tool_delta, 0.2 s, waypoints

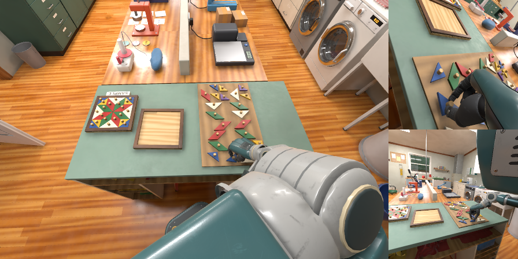R 169 650 235, 1 100 0, -64 1 77, 0, tips 15 36 124, 16 59 125, 6 44 71, -10 40 63, -21 39 57. Base. Head -32 60. Camera 694, 0 87 50, 100 0 0

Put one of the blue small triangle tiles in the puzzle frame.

R504507482500500499499t500506498i501494498m500500498r500500498l500500500 B500500500
